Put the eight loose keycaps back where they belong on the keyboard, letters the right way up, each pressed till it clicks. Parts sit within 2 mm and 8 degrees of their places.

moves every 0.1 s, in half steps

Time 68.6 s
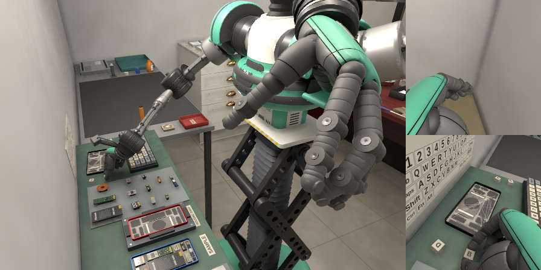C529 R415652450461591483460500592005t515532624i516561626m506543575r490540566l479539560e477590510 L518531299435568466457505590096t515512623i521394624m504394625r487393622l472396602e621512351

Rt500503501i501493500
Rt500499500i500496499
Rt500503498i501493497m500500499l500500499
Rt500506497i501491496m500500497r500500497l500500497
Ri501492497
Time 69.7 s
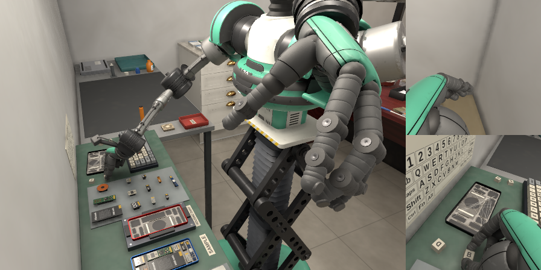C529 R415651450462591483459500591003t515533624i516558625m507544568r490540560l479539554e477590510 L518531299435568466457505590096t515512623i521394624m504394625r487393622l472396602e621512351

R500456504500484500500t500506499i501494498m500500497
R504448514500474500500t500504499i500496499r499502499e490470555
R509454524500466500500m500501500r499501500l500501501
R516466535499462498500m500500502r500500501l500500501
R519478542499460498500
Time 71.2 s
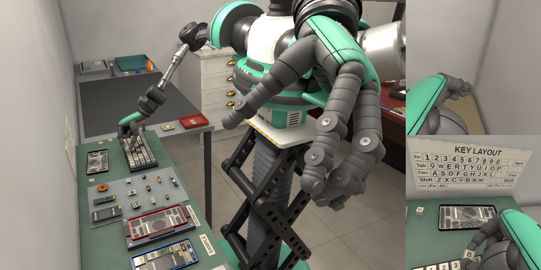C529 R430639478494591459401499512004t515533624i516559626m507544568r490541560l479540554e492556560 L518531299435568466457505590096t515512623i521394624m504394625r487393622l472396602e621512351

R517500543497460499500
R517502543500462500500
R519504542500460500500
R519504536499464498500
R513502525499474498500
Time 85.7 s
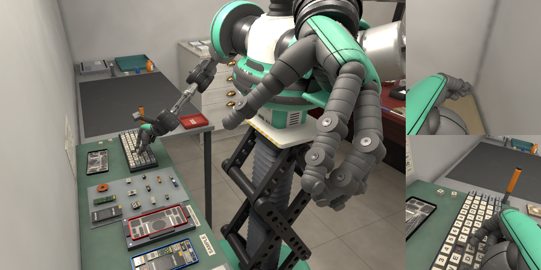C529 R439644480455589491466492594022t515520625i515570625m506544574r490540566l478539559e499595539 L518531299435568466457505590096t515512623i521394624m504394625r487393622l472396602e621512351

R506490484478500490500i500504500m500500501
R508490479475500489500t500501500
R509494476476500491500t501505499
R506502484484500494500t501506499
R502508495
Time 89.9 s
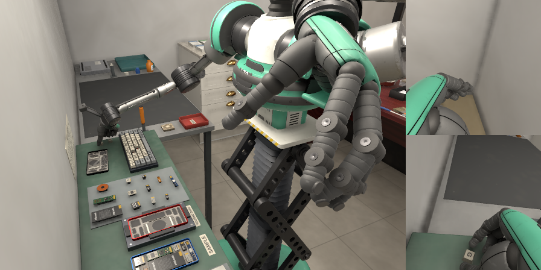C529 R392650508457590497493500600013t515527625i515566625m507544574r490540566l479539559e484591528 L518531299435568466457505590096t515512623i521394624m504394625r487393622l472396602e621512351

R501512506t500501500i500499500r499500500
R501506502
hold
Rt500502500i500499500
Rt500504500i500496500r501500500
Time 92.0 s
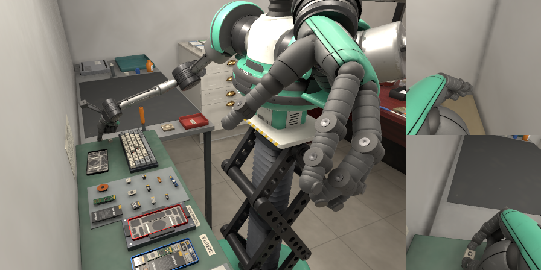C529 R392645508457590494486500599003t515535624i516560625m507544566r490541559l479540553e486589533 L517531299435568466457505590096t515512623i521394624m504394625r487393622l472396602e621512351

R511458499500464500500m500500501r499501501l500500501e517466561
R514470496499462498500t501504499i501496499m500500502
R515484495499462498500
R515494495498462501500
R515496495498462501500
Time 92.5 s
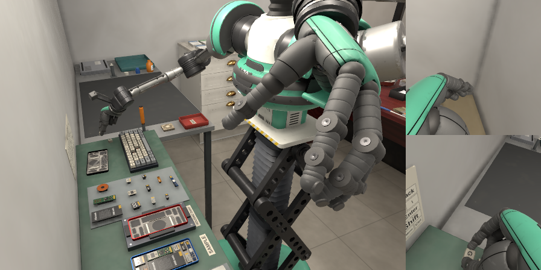C529 R396638507462590480452500588003t515535624i516561625m507544568r490541559l478540554e491581547 L518531299435568466457505590096t515512623i521394624m504394625r487393622l472396602e621512351

R516498497500462500500
R516500497500462500500
R515500495500462500500
R515500493499464498500
R515500495499464498500
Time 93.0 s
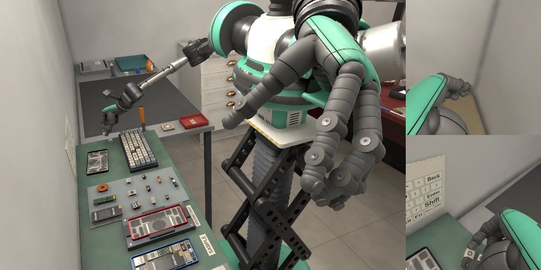C529 R400638505472591468425500566003t516535624i516561625m507544568r490541559l478540554e495571557 L518531299435568466457505590096t515512623i521394624m504394625r487393622l472396602e621512351

R514500496498462501500
R514498496498462501500
R515498495500462500500
R515500493500462500500
R515500493499462498500
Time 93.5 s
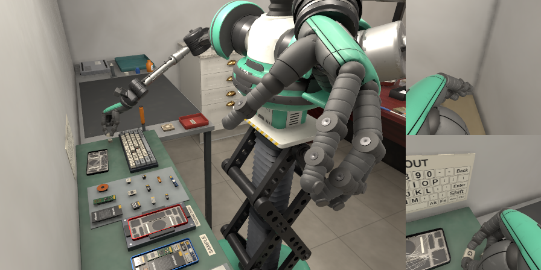C529 R405638503484591460406499535003t516535624i516561625m507544568r490541559l478540554e497561562 L518531299435568466457505590096t515512623i521394624m504394625r487393622l472396602e621512351

R515500493499462498500
R515500493500462500500
R515500493500462500500
R515498493499462498500
R515498493499462498500
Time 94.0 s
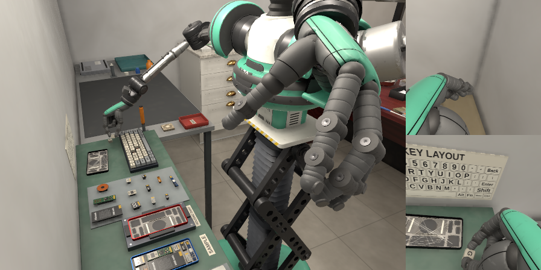C529 R409638501500591458400500500003t516535624i516561625m507544568r490541559l478540554e496555563 L518531299435568466457505590096t515512623i521394624m504394625r487393622l472396602e621512351

R516498491498462501500
R516500491498462501500
R516500491500462500500
R517498488498460501500
R515496489498460501500
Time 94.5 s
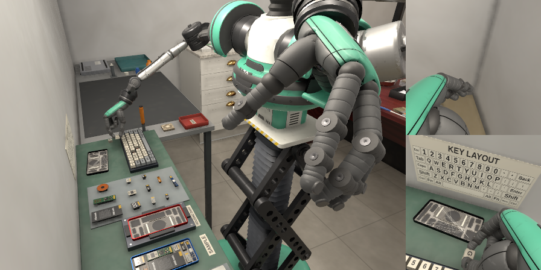C529 R414638499514591460406500466003t516535624i516561625m507544568r490541559l478540554e495557562 L518531299435568466457505590096t515512623i521394624m504394625r487393622l472396602e621512351

R515498489498460501500
R516498491500460500500
R516500491500462500500
R513498490500462500500
R516498491500462500500e485522483
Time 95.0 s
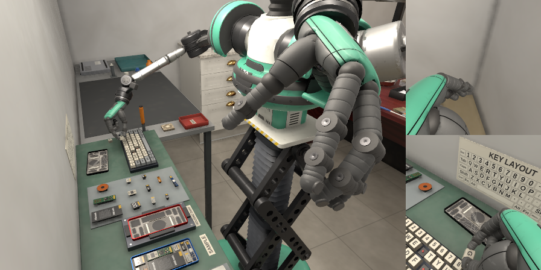C529 R418638497526591467422500438003t516535624i516561625m507544568r490541559l478540554e494564559 L518531299435568466457505590096t515512623i521394624m504394625r487393622l472396602e621512351

R516500491500462500500e482520480
R516500491500462500500
R515500489499462498500
R516500491499464498500
R516498491500462500500
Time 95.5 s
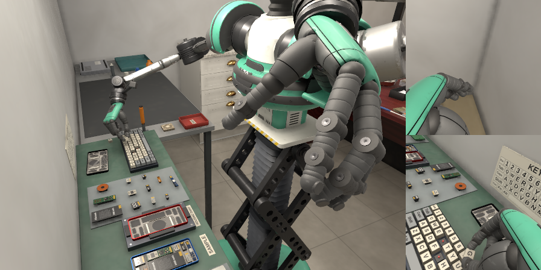C529 R423638494538590479452500412003t516535624i516561625m507544568r490541559l478540554e489570553 L518531299435568466457505590096t515512623i521394624m504394625r487393622l472396602e621512351

R515498489500462500500
R515498489500462500500
R517500490500462500500
R517500490500462500500
R517500490500464500500
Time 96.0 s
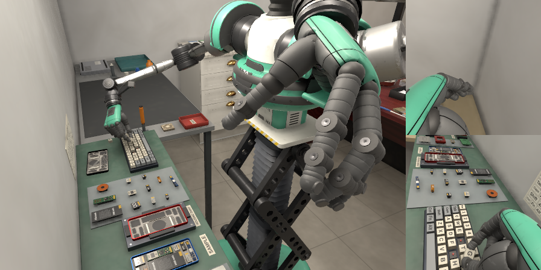C529 R427638492542590492482500402003t516535624i516561625m507544568r490541559l478540554e483574545 L518531299435568466457505590096t515512623i521394624m504394625r487393622l472396602e621512351

R517500490500464500500
R517500490500462500500
R515504489500462500500
R516508491502462499500
R514512492500464500500
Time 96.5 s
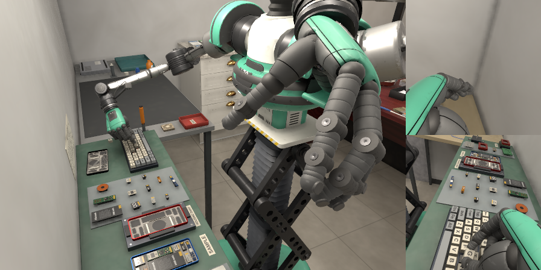C529 R432639490542590509521500402003t516535624i516561625m507544568r490541559l478540554e478577537 L518531299435568466457505590096t515512623i521394624m504394625r487393622l472396602e621512351

R512512492500466500500
R506510495500476500500
R503506497502486499500
R500502500
hold
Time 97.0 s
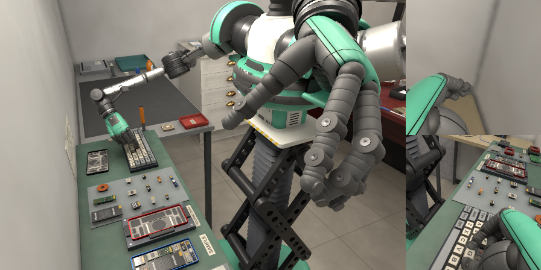C529 R434642489540590517540500408003t516535624i516561625m507544568r490541559l478540554e475578531 L518531299435568466457505590096t515512623i521394624m504394625r487393622l472396602e621512351

hold
hold
R502508499498506501500
R503514501498510501500
R503514501
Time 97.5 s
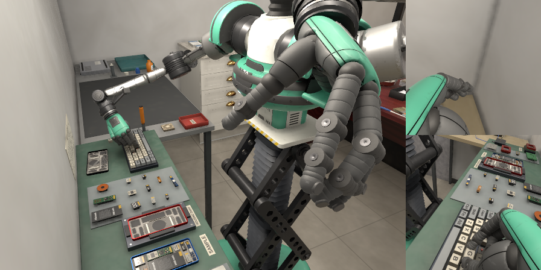C529 R434644489540590515536500407003t516535624i516561625m507544568r490541559l478540554e476578532 L518531299435568466457505590096t515512623i521394624m504394625r487393622l472396602e621512351

R502510499
R502506499
R500502500t501503499i500497499r500500501l500500501
Rt500501500i500499500r500500501l500500501
Rt499499500i500501500r500500499l500500499
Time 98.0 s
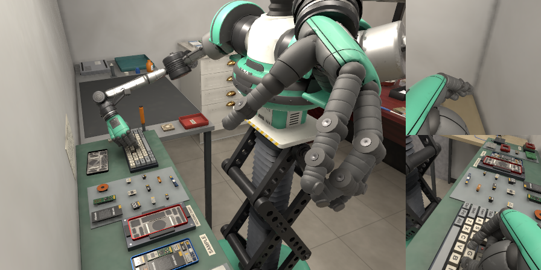C529 R434645489540591515535500406003t516534624i516561626m507544568r490541560l478540555e476579532 L518531299435568466457505590096t515512623i521394624m504394625r487393622l472396602e621512351

Rt499498500i500501500r500500499l500500499
Rt499497500i500502500
Rt500496500i500503500
Rt499492500i499506500m500500501r500500501l501500501
Rt499491501i499506500m500499503r500500502l501500502
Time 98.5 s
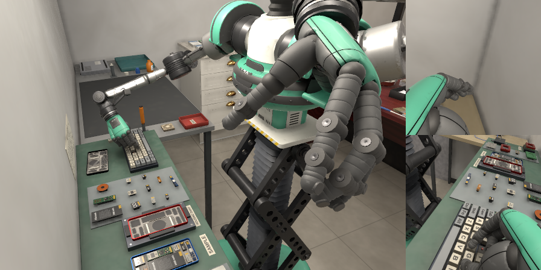C529 R434645489540591515536500407010t516530624i516565625m507544568r490541560l478540554e476579532 L518531299435568466457505590096t515512623i521394624m504394625r487393622l472396602e621512351

Rt499492501i499506500m500499504l500500503
Rt498494501r500500502l500500503
Rt498494500m500500502r500500502
Ri500499500m500500502r500500502l501500502
Ri500497500r500500502
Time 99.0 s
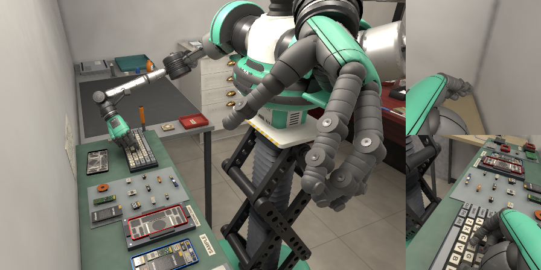C529 R434645489540591515536500407017t516525624i515570625m507543573r490541563l478540558e476579532 L518531299435568466457505590096t515512623i521394624m504394625r487393622l472396602e621512351

Rt499503500r500499503l501499502
Rt500509499i501493498m500501498r500499500l501500499
R499502503t500508499m500500498r500500498
R497496508505500502500t499503499i500498499r500500498l500500498e501488511
R494488516511500506500t499495501i499505501m500500501r500500501l500500501
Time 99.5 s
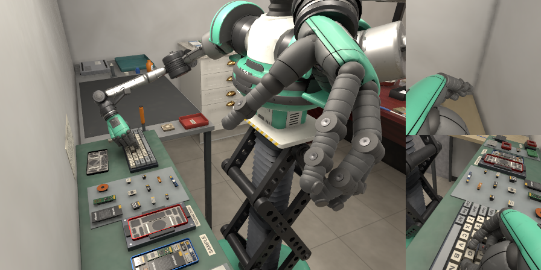C529 R434644490539590518535503407008t515530623i516564624m507543571r490541563l479540557e476578532 L518531299435568466457505590096t515512623i521394624m504394625r487393622l472396602e621512351

R492486521514500507500t499491501i499509501m499500502r500500502
R490492522513500505500t500492501r500500502
R493500514508500503500m500500502r500500502l500499501
R497508503
R502514499i500500501
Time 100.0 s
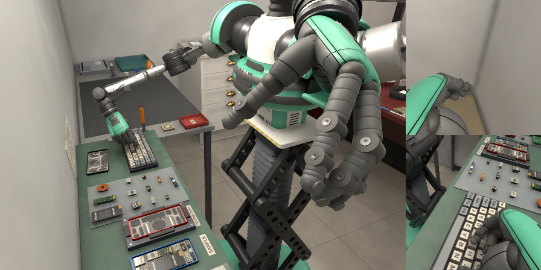C529 R432644494536590524535511407021t515522624i515572625m506543574r490540566l478539559e476576534 L518531299435568466457505590096t515512623i521394624m504394625r487393622l472396602e621512351

R504516498
R504520500
R505528502i499504501
R506532504
R507536506504500500500i498509502
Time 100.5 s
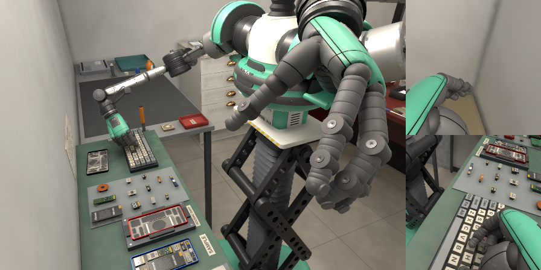C529 R432645492536591522535509407017t515521624i517564623m507543574r490540566l478539559e476577533 L518531298435568466457504590096t515512623i521394624m504394625r487393622l472396602e621512351

R506536508i497511502
Ri496515503
Ri496517504
Ri496519504
R501528513i495521504
R499506516506504499500i495523504
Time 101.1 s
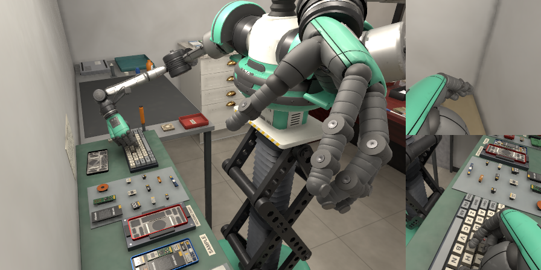C529 R432645492536591523535510407018t515521624i516565624m507543574r490540566l478539559e476577533 L519531298435568466457505590096t515512623i521394624m504394625r487393622l472396602e621512351

R495482518505508502500t500504500i497513503
R491474513501518506500i500501500
R488474512498528510500t500509499i502485498m500500498r500500498l501501498
R482480517497534508500i502486498m500500497r500500497
R473488523497534508500t500501500i500498500m500500501r500500501l500500501
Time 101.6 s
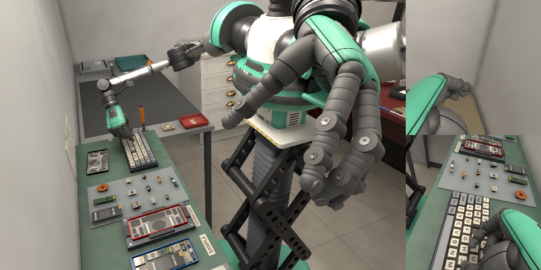C529 R428639497535593514512511401009t515530624i516564625m507543572r490540564l479540558e480574542 L518531299435568466457505590096t515512623i521394624m504394625r487393622l472396602e621512351

R466494527495536509500t500497501r500500502
R462498528494536507500
R462500528495536504500i500501500
R464500527495536504500
R466500527495536503500
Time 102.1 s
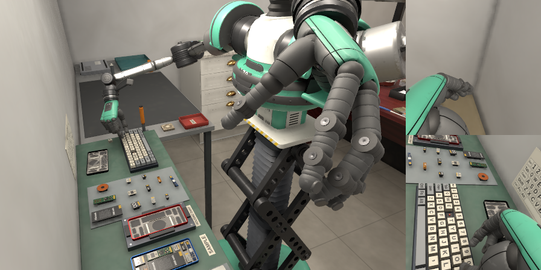C529 R418639504532595498478506403014t515526625i515568625m507543575r490540566l478539560e483572547 L517531299435568466457505590096t515512623i521394624m504394625r487393622l472396602e621512351

R466500527495536503500
R464500527494536501500e507490510
R464500527494536501500
R464502527495536498500
R464504527495536498500
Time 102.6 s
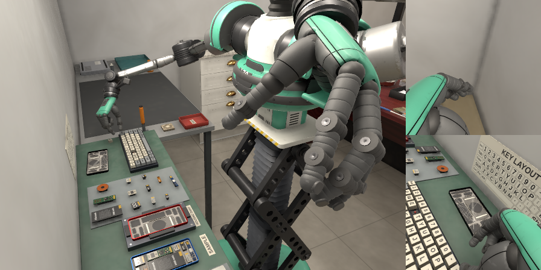C529 R410639510529594484449501414014t515526625i515568625m507543575r490540566l478539560e484571549 L518531299435568466457505590096t515512623i521394624m504394625r487393622l472396602e621512351

R463512526494536496500
R467520524494534496500
R472526521493534494500
R480528518493532494500
R487522510496522495500
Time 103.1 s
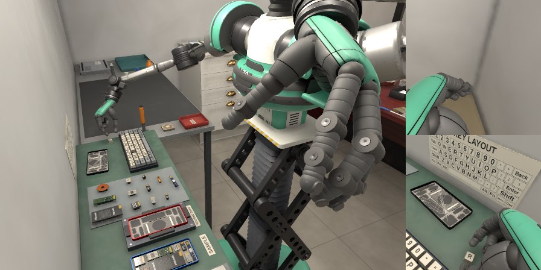C529 R401645516526591468423499436014t515526625i515568625m507543575r490540566l478539560e484574546 L518531299435568466457505590096t515512623i521394624m504394625r487393622l472396602e621512351

R495512504498514496500
R498504501
hold
hold
R498512496501500502500
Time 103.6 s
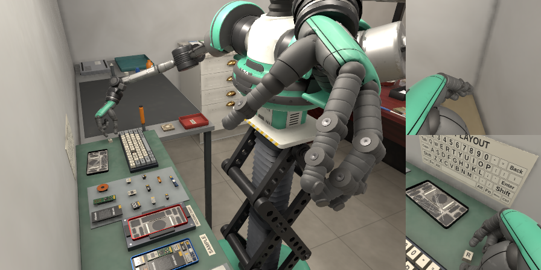C529 R401646516525591466420500440014t515526625i515568625m507543575r490540566l478539560e484575546 L518531299435568466457505590096t515512623i521394624m504394625r487393622l472396602e621512351

R496524495t500501500
R493526494i500499500
R492520493t500502500i500498500
R493516494t500505499i500497499m500500499r500500499l501500499
R496512495t500501500i500499500l501500500
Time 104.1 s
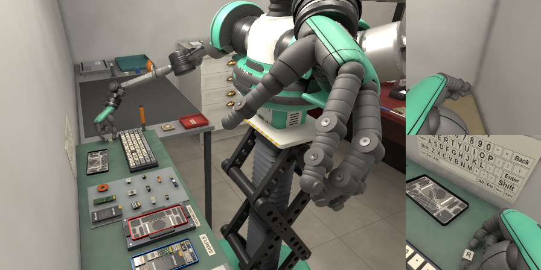C529 R399652515525591466420500440010t515529624i516565625m507543574r490540566l479539560e481578540 L518531299435568466457505590096t515512623i521394624m504394625r487393622l472396602e621512351

R499508498
hold
hold
Rt499501500i500498500
Rt499504500i500496500
R500504500i500496500
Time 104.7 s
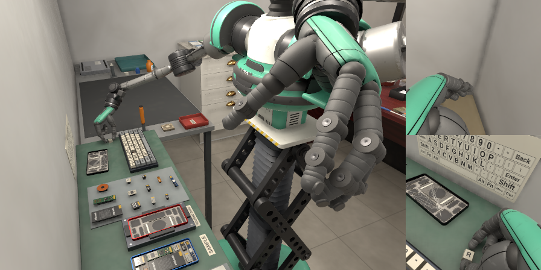C529 R399652515525591466420500440008t516531625i516563625m507543574r490540566l479539560e481578539 L518531299435568466457505590096t515512623i521394624m504394625r487393622l472396602e621512351

Rt499505500i500495500
Rt499506500i500495500
Ri501495500
Rt498503499i500498500
Rt499507497i501495498l500500499
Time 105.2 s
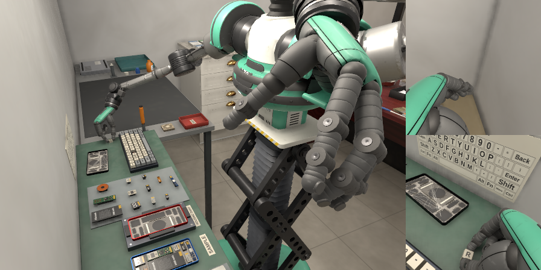C529 R399652515525591467420500440004t516532626i516559626m507543574r490540566l479539560e480578539 L518531299435568466457505590096t515512623i521394624m504394625r487393622l472396602e621512351

Rt499510496i501493497m500500497r500500497l500500497
Rt499510497
Rm500500497r500500497l501500497
Rm500500497r500500497l501501497
Rm500500497
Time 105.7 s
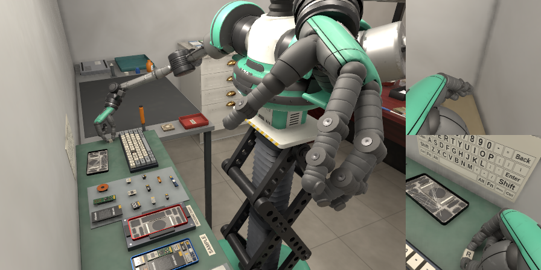C529 R399652515525591467420500440003t517533624i516559625m507543570r490540562l479539556e480578539 L518531299435568466457505590096t515512623i521394624m504394625r487393622l472396602e621512351

R500500500m500500497r500500497l500500498
R500484500500502500500m500500497r500501497l500501498
R501464497500504500500
R513450490500506500500t501506499i501495499m500501498l500501499
R529448476500510500500t501505499m500501500r500501500l500500501
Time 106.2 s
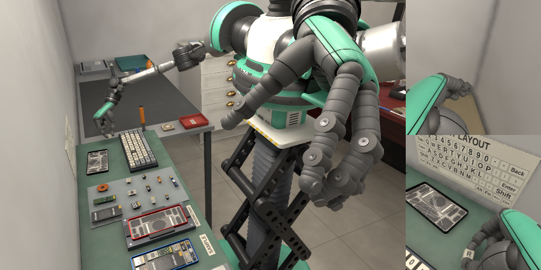C529 R400645513524591466418500443003t515534624i516560625m507544566r490541558l479541553e485575546 L517531299435568466457505590096t515512623i521394624m504394625r487393622l472396602e621512351

R552458454500512500500r500501501e547446573
R569470435500512500500m500500502
R579486427500512500500i500494498
R581496423499512498500t501506498i500493498
R580504421499512498500t502507498i501492498m500500499
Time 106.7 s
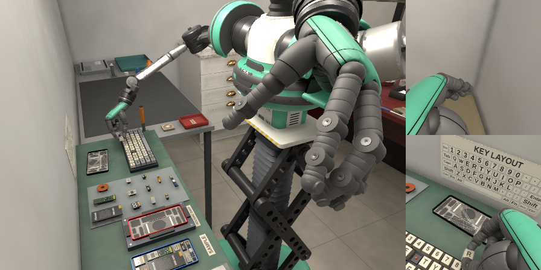C529 R419639495519591464412500453003t516534624i516560625m507544568r490542559l479541554e495559561 L518531299435568466457505590096t515512623i521394624m504394625r487393622l472396602e621512351

R576510426500512500500t501508498m500500498r499500499l500500499
R565512440498512501500
R549512453497512499500m500500498r500500498
R529510471t501507499i501493498
R512506488499504498500t500505499i500495498m499500500r500500501
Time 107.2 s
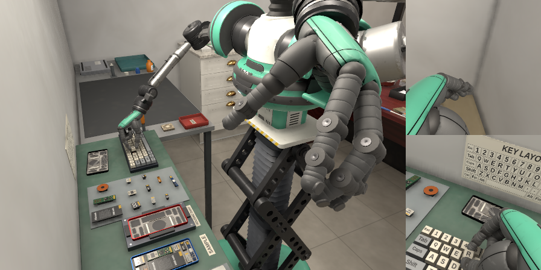C529 R432642482516591462408500460003t516534625i516559626m507544565r490542558l478541553e496555563 L518531299435568466457505590096t515512623i521394624m504394625r487393622l472396602e621512351

Rm499500502l501500501
R500502500500502500500r500500502
Rm500500502
hold
hold
R498502501499500503500
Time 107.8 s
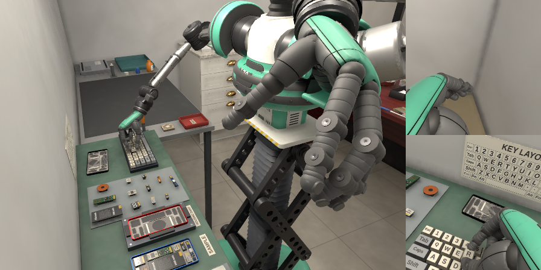C529 R433643482516591461408500461003t516534625i516560625m506544567r490542560l479541554e496556563 L518531299435568466457505590096t515512623i521394624m504394625r487393622l472396602e621512351

R496506502
R496508502
R498506501
hold
Rt501504499i501496499l500500501
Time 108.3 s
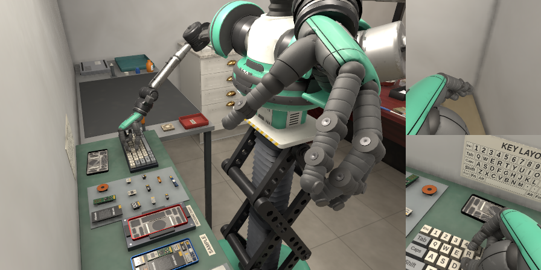C529 R432644482515591461408498461003t516534625i516560625m506544567r490542560l479541554e496557563 L518531299435568466457505590096t515512623i521394624m504394625r487393622l472396602e621512351

R500502500t500501500i500499500l500500501
Rt500499500i500501500l500500499
R500502500t500498500l500500499
Rt500497500i500501500
Rt500496500i500502500
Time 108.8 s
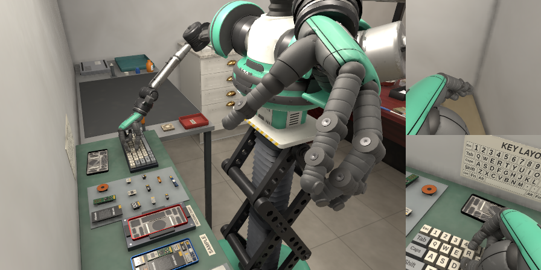C529 R432644482515591461408498461005t517533625i516562626m506544568r490542560l478540554e496557563 L518531299435568466457505590096t515512623i521394624m504394625r487393622l472396602e621512351

Rt499492500i499506500m500500501r500500501l501500501
Rt498491500i499506500m500500502r500500502l501499502
Rt498491500i500504500m500500502r500500503l500499504
Rt498493500i500501500m500500502l500499504
Rt498495500m500500502r500500502
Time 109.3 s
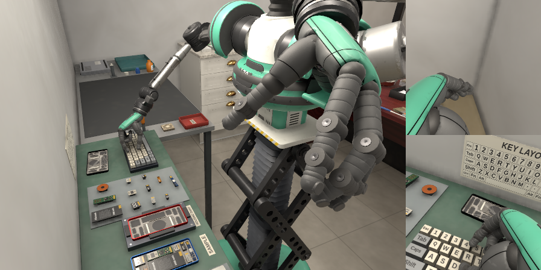C529 R432644482515591461408498461016t516525624i515567626m506544570r490542563l478539557e496557563 L518531299435568466457505590096t515512623i521394624m504394625r487393622l472396602e621512351

Rt497497500m500500502r500500502l500500502
Rm500500502
Rt497499500m500500502r500499501
Rm500500502r500499501
R501500502t497495500i500504499
R509494505502500495500t497494500i500505499m500500501r500499501
R517488508506500489500t498494500i500504500
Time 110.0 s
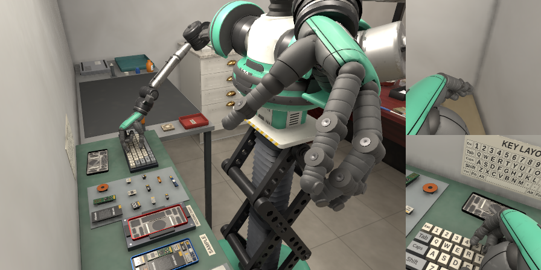C529 R433644483516591462408500461021t513521624i515570625m506544574r490540565l478539559e497556563 L518531299435568466457505590096t515512623i521394624m504394625r487393622l472396602e621512351

R521486508507500486500t501499500
R524492509507500486500t502502500
R516500506
R505508502
R500514500499500498500
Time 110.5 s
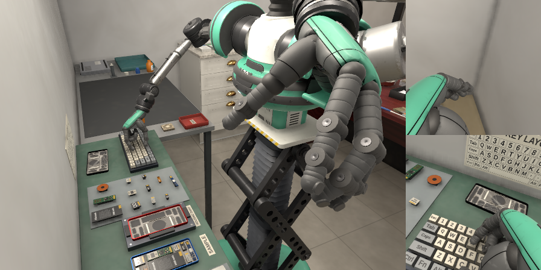C529 R437643484524591465408510462022t515521624i515572625m506544574r490540566l478539559e497553564 L518531299435568466457505590096t515512623i521394624m504394625r487393622l472396602e621512351

R500516500
R502520499
R504526500i499503500
R504530500
R507534501i498506502
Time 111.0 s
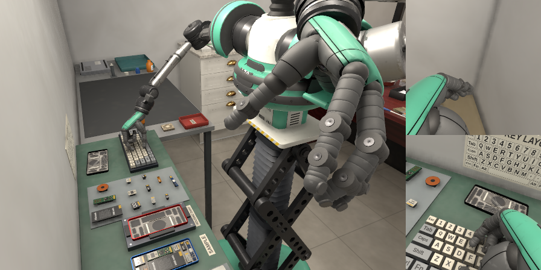C529 R436645484522590464408508462019t515521624i516566623m506544574r490540566l478539559e497555563 L518531299435568466457505590096t515512623i521394624m504394625r487393622l472396602e621512351

R510534502i498509503
Ri497512503
Ri497514503
Ri496516504
R513530505i496517504
R513512505i496519503
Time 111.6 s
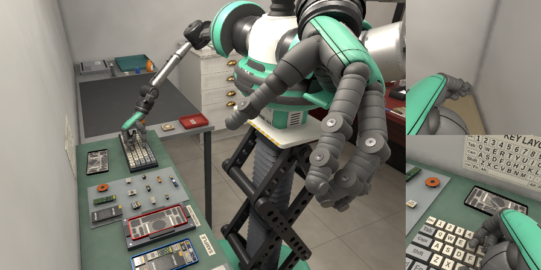C529 R436644484522591464408507462019t515521624i516566625m507544574r490540566l478539559e497555563 L518531299435568466457505590096t515512623i521394624m504394625r487393622l472396602e621512351

R513488505t500498500i496522502
R505456502i497520501
R498422501i499510500
R503402516i502493499
R509400533i502488499
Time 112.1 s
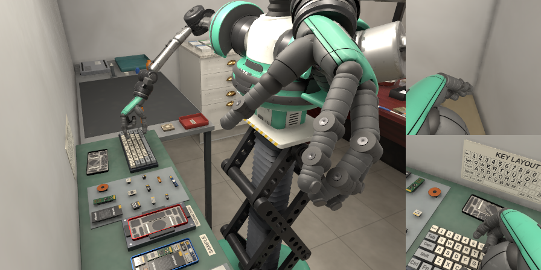C529 R437630486524590465408510462030t515519624i513585626m507544574r490540566l478539559e498541566 L517531299436568466457505590096t515512623i521394624m504394625r487393622l472396602e621512351

R510424561i502490499e539406508
R511454585i501495500
R508478600
R508494604
R510500599497498499500
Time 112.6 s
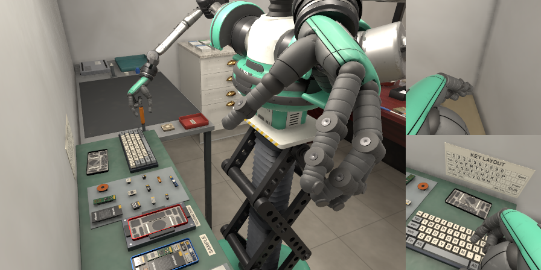C529 R441618512524591465408510462025t515519624i515575626m507544574r490540566l478539559e511524568 L518531299435568466457505590096t515512623i521394624m504394625r487393622l472396602e621512351

R510500588
R508498565
R506500541
R502502519
R500500504
